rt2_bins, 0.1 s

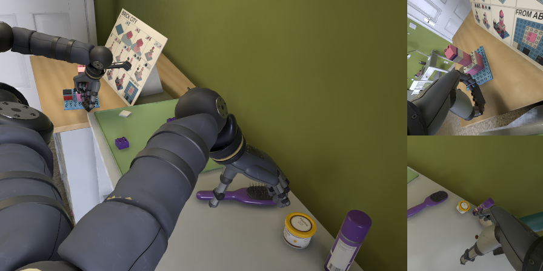R 370 -450 1051, 0 0 -100, 88 -48 0, 96, tips 15 -12 123, 21 106 124, 4 106 125, -13 107 122, -28 104 102. L 488 350 851, -23 -2 -97, -18 -98 7, 42, tips 15 -18 124, 23 -76 125, 7 -76 125, -10 -42 56, -22 -42 51. Base. Camera -37 -701 1492, 62 56 -56, 71 -70 9

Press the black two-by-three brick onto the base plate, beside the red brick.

0 128 128 128 128 128 128 0 128 128 128 128 128 128 128 128 128 128 128 128 128 128 128 123 129 127 129 141 125 182 128 128 128 128 128 128 128 128 128 128 128 128 128 128 128 128 128 128
